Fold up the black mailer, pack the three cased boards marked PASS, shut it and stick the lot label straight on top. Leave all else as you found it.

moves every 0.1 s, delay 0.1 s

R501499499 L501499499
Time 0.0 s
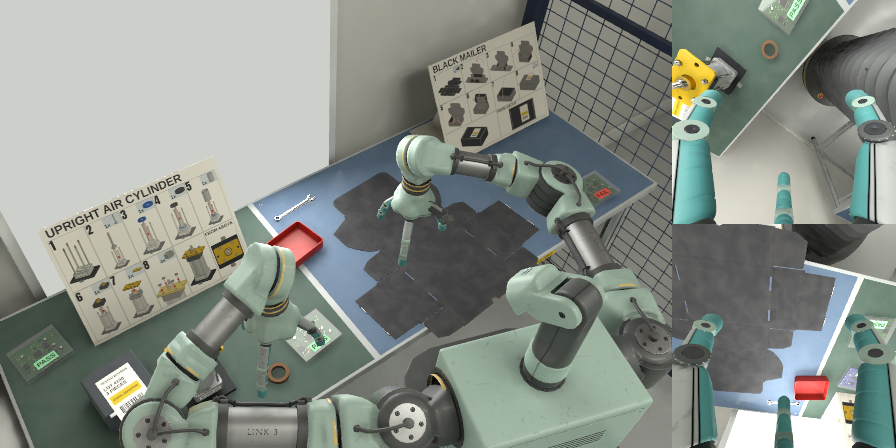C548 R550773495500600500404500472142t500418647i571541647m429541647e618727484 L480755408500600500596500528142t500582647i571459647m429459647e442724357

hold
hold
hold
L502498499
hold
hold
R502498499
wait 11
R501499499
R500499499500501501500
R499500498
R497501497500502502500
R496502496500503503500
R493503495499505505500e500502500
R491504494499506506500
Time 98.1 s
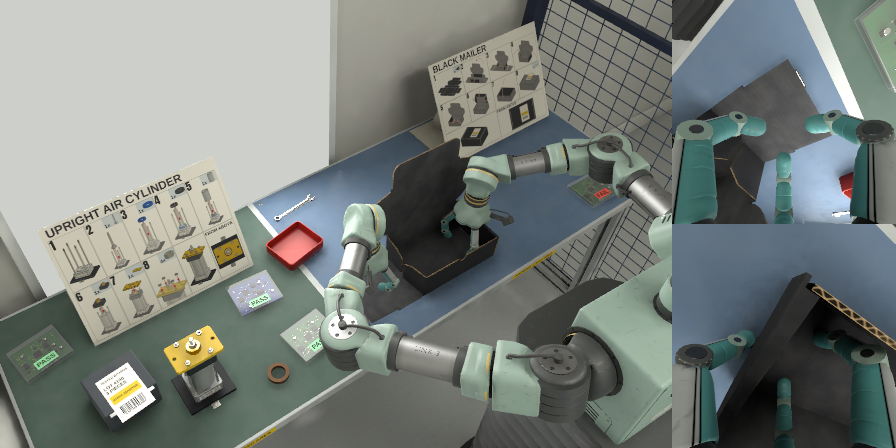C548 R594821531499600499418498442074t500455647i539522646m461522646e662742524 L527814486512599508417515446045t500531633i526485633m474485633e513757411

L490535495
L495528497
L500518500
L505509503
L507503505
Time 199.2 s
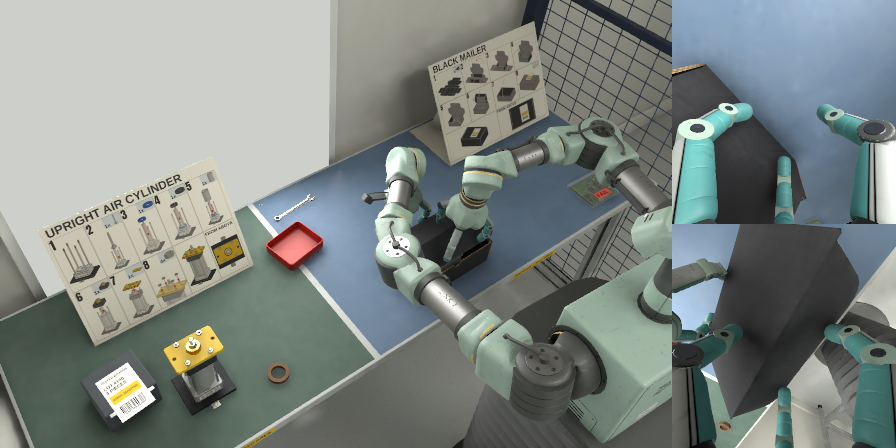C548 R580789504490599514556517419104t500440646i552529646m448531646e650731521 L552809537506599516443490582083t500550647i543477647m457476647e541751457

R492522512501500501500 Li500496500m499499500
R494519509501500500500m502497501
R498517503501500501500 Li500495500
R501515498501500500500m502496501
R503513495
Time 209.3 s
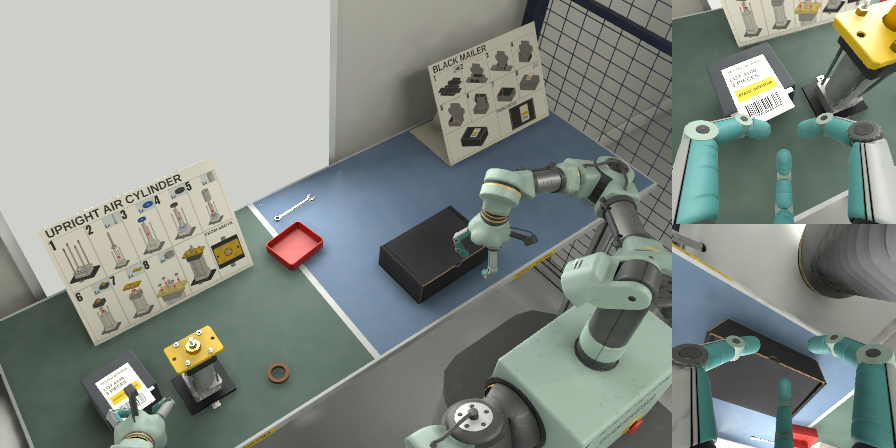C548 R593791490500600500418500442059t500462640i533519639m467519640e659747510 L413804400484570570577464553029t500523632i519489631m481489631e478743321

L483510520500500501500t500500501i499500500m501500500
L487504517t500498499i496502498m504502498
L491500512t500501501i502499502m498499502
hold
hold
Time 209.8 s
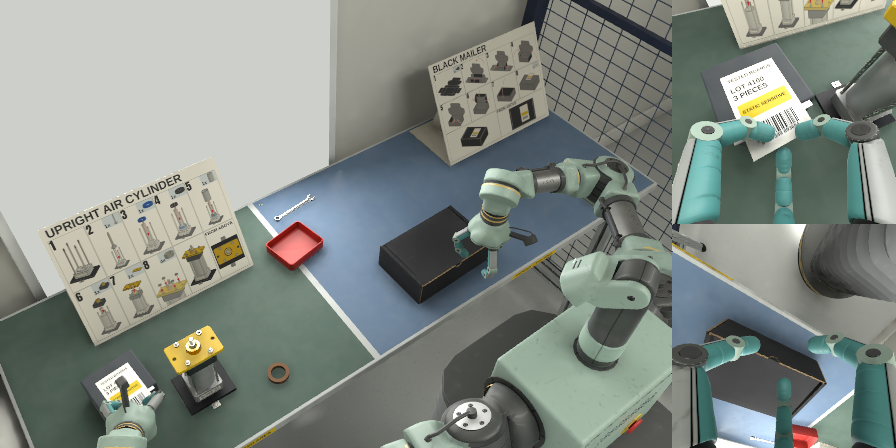C548 R593791490500600500418500442059t500462640i533519639m467519640e659747510 L407807406484569570577464553027t500523632i518489632m481489632e475747330

Li502499501
hold
Lt500495500i497502500m504502500
Li496502500
L502499500t500495500i496502500m504503500
Lt500496500i496502500m504503500
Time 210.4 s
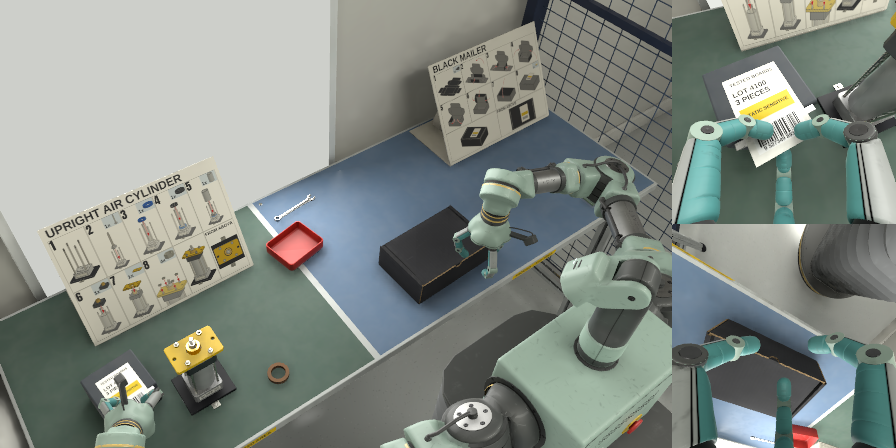C548 R593791490500600500418500442059t500462640i533519639m467519640e659747510 L407807407484569570577464553022t500519633i517491633m484490633e475747330

Lt500496500i496502500m504503500
Lt500496500i496502500m505502500
Lt500496500i495502500m505502500
Lt500495500i495502500m500500499
Li495502500
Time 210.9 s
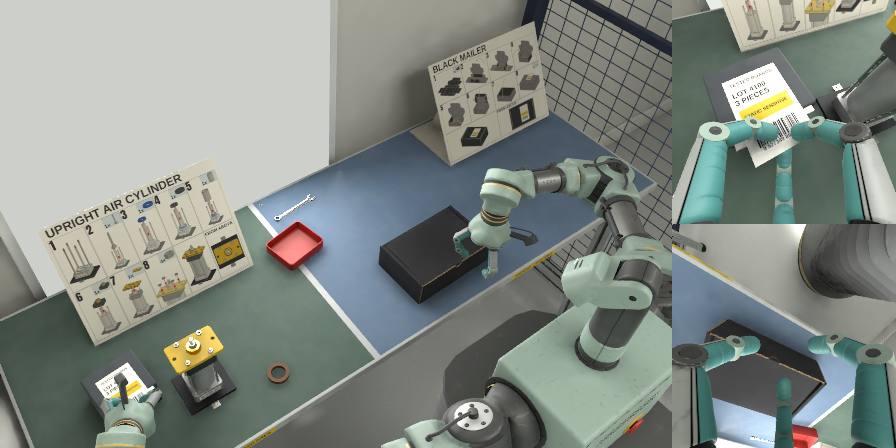C548 R593791490500600500418500442059t500462640i533519639m467519640e659747510 L407807407484569570577464553015t500516633i513493633m487492634e475747330

Lt500495499i495502499
Lt500499499i495502499
Li495502500
Li495501500
Li495501500
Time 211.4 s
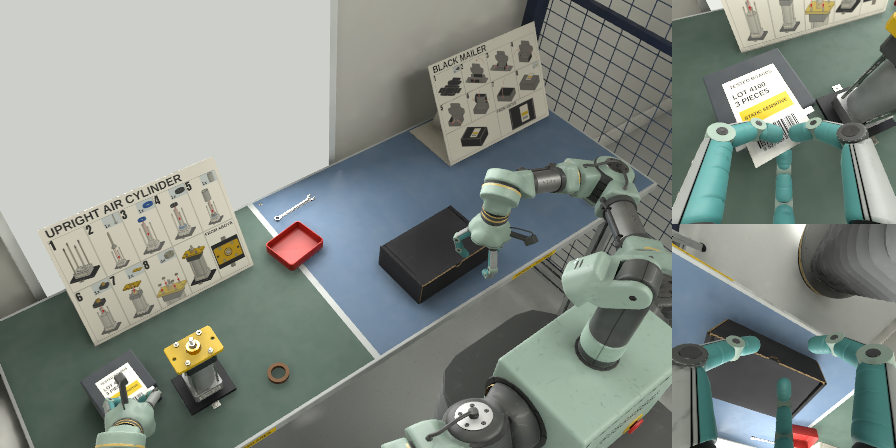C548 R593791490500600500418500442059t500462640i533519639m467519640e659747510 L407807407484569570577464553012t500515633i510497633m485492633e475747330

Li494501500
Li497499499m503500499
Lt500497498i494500496m506502496
Lt500494497i491502494m510504494
Lt500493496i490502493m511505493
L502501499i492501496
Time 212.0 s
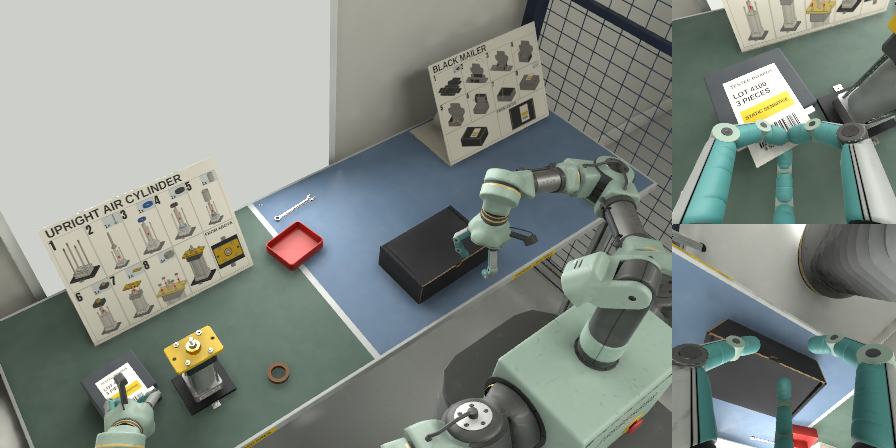C548 R593791490500600500418500442059t500462640i533519639m467519640e659747510 L407807407484569570577464553005t500511630i506500630m487493633e475747330

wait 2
L502496498
L503491497
L505483495i493501496
L507475493
L509464491t500496498i493502496m508505494
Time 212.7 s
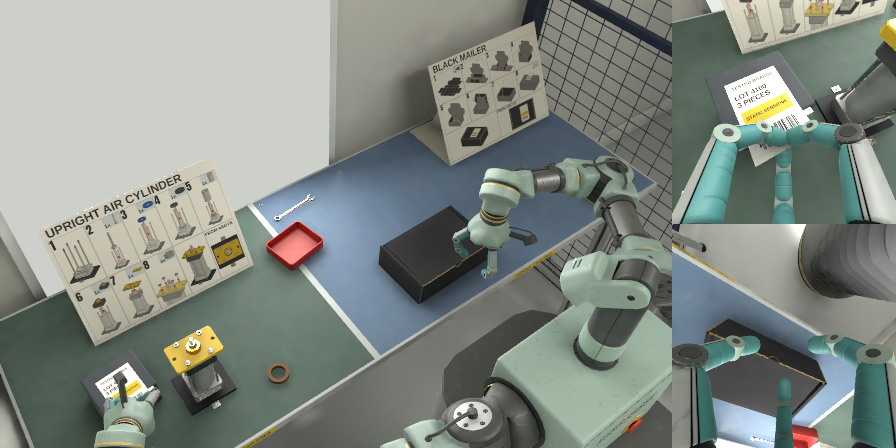C548 R593791490500600500418500442059t500462640i533519639m467519640e659747510 L407804406484569570577464553002t500510630i505499630m490494631e476745328

L510454490
L509448491i493503496
L507454493
L505468496
Lt500499500i496501499m502501499
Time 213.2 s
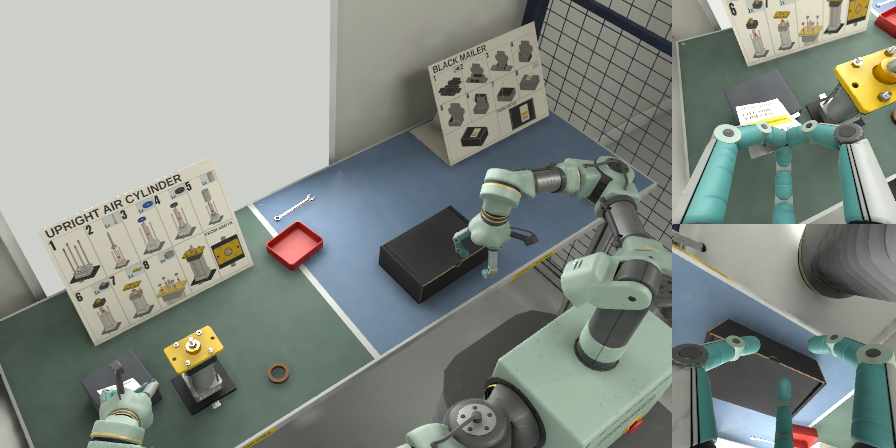C548 R593791490500600500418500442059t500462640i533519639m467519640e659747510 L410787403484569570577464553000t500510630i505499630m492495630e478740321

Lt500500501i498500500m500501500
Li498500499
Lt500499499m501501499
L502497500
L502493499
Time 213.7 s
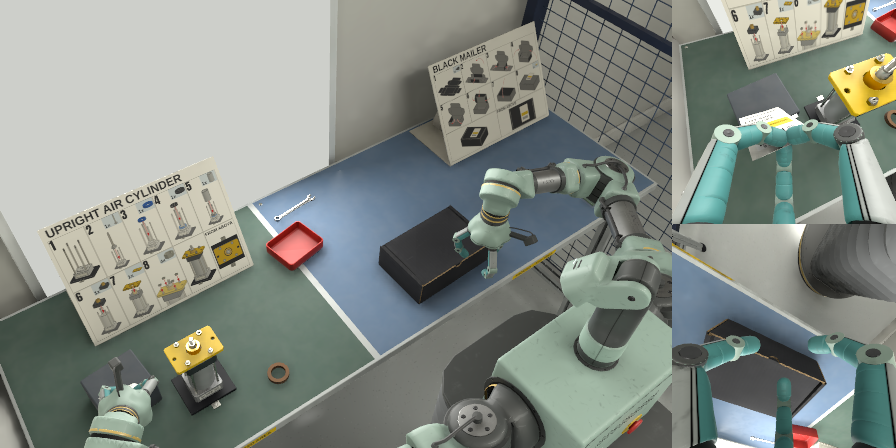C548 R593791490500600500418500442059t500462640i533519639m467519640e659747510 L410786403484569570577464553001t500511631i505498631m491495631e478739321

L503486498
L504472496
L505465496
L504469496
hold
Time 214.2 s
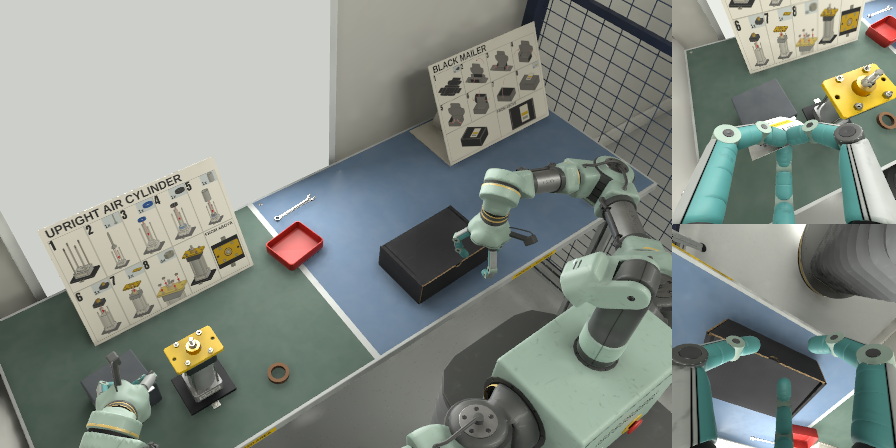C548 R593791490500600500418500442059t500462640i533519639m467519640e659747510 L411777402484569570577464553001t500511631i505498631m491495631e479738319

hold
hold
hold
L502498500
R502499507500496500500t500495506i505503507m495503507 L500492504500500499500
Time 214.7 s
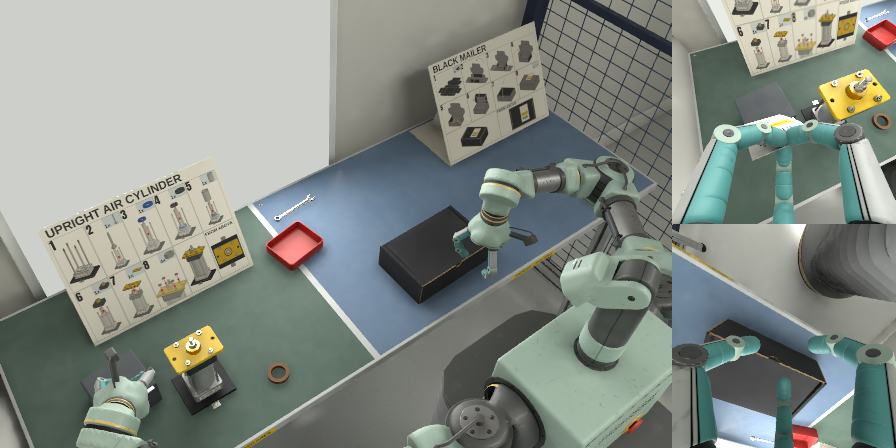C548 R593791490500600500418500442059t500462640i533519639m467519640e659747510 L411776401484569570577464553001t500511631i505498631m491495631e479737319

R502499529500482499500t500491506i509505507m491505507 L491474514500500498500
R502499554501468499500t500492505 L482454526500499497500
R501499573501457498500t500495502 L475439536500499496500
R502499582501453498500i501501501 L478437541500499496500
R502499584501451498500 L493445544500499495500
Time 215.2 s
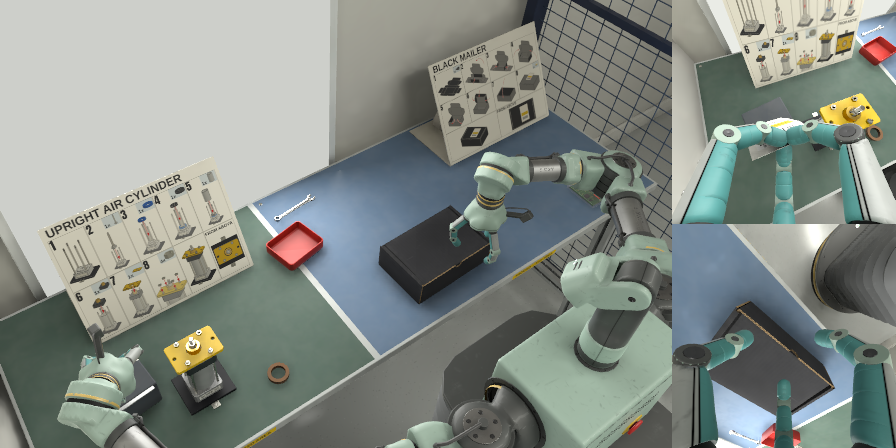C548 R593791509502600501446501416079t500452646i541524646m459524647e662741510 L404761411486570570575461554001t500511631i505498631m491495631e473733335

R503498584501450498500 L514458545500499495500t500498499i497501498m502501498
R503497583501450497500 L537474546500499496500t500499499i498500499m501501499
R502497575501454497500 L553486547500499496500
R502497553501467498500 L563493549500499496500
L568497550500500495500e500500499
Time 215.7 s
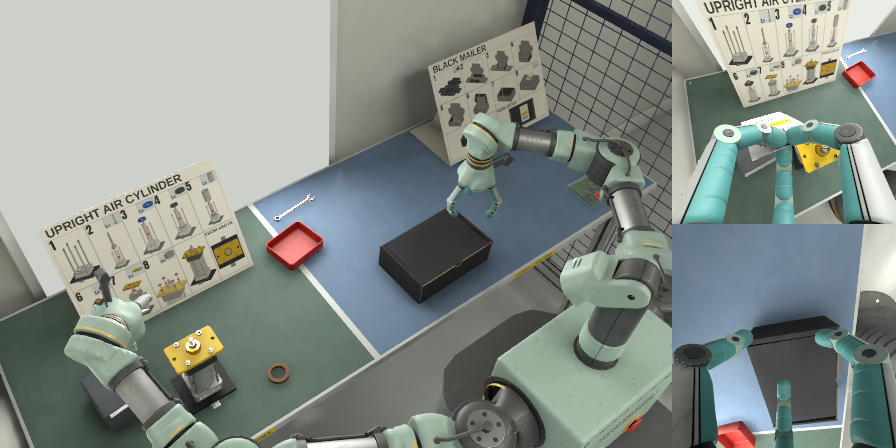C548 R594791540504600502507502400080t500452647i541524647m459524647e657733511 L418751431490571570571457555001t500511631i505498631m491495631e472730342

L570498551500500495500e499500506
R501499503 L571498550500500495500e498499512
L571498550501500495500e497499519
R501499500 L570498550501500495500
L570499551501500495500
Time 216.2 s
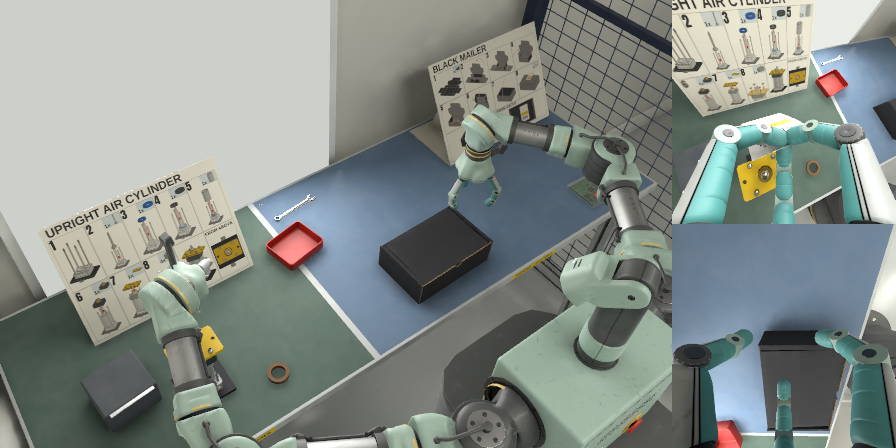C548 R594791542504600503511503401080t500452647i541524647m459524647e656733511 L445751450494572570568452555001t500511631i505498631m491495631e472730345

L569499550500499495500
L570499550500500495500
L570499550500500495500
L570498550500500495500
L569498550501500495500
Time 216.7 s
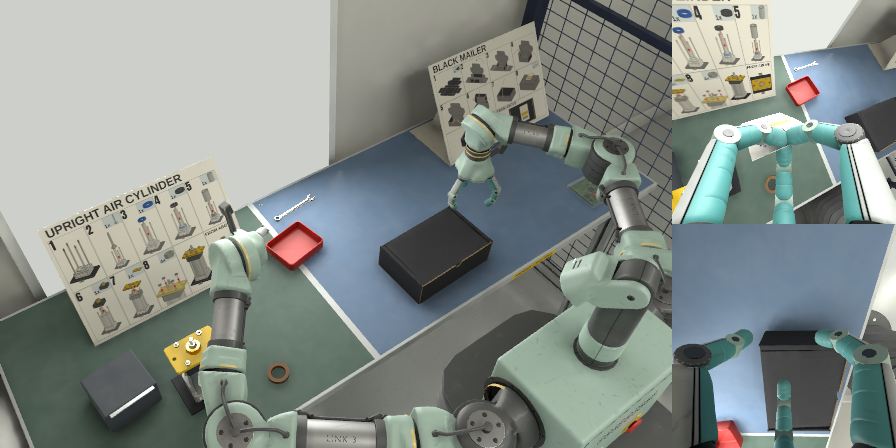C548 R594791542504600503511503401080t500452647i541524647m459524647e656733511 L468751468498572569565448555001t500511631i505498631m491495631e471728359

L569498550501499495500
L569499550501499495500
L569499550500499495500
L569499550500500495500
L569498550500500496500
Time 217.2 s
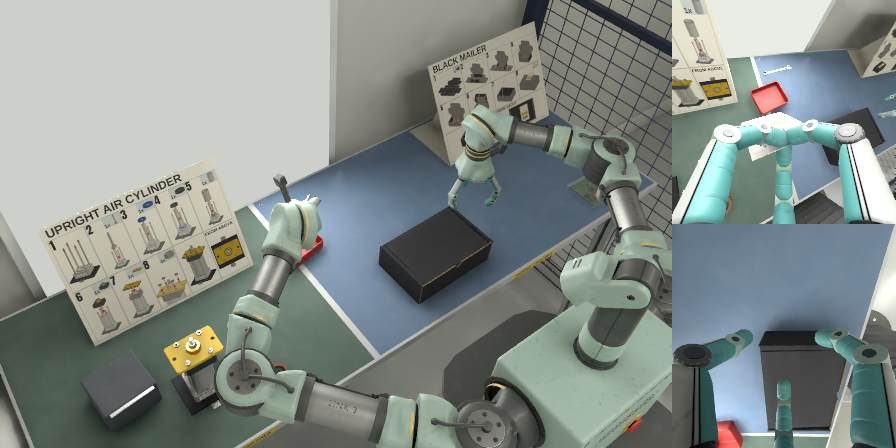C548 R594791542504600503511503401080t500452647i541524647m459524647e656733511 L494751487502572570561444556001t500511631i505498631m491495631e474726381

L569498550500500496500
L569498549500499495500
L569499549501499495500
L568499549501499495500
L568499549501500496500
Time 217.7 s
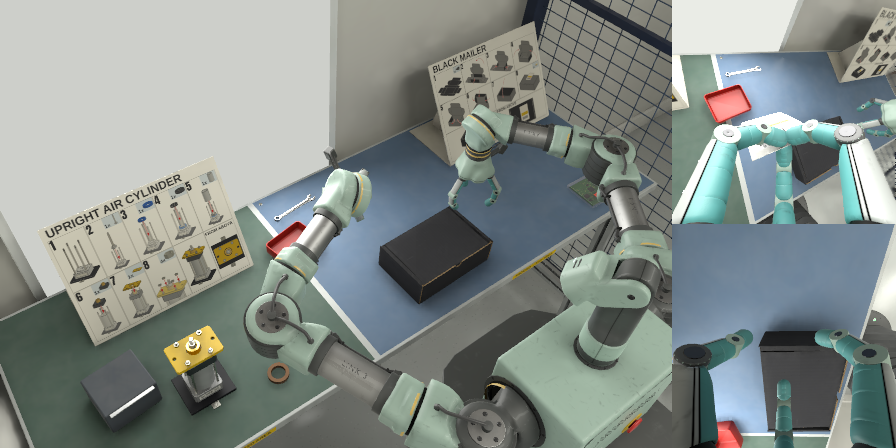C548 R594791542504600503511503401080t500452647i541524647m459524647e656733511 L523751509506572570557440557001t500511631i505498631m491495631e485724405

L568499549500500495500
L568498549500500495500
L568498549501499495500
L567501545501499496500
L562510533501499496500t500498499i497501498m502501498
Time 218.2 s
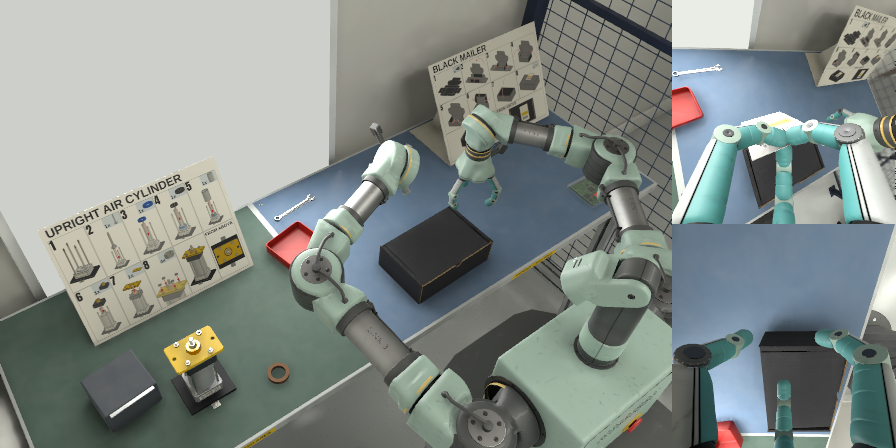C548 R594791542504600503511503401080t500452647i541524647m459524647e656733511 L547751527510571569553437557001t500511631i505498631m491495631e504723427

L555523516i496501498m503502498
L544540494
L536553477t500499499i498500499m501501499
L531563465
L527560463
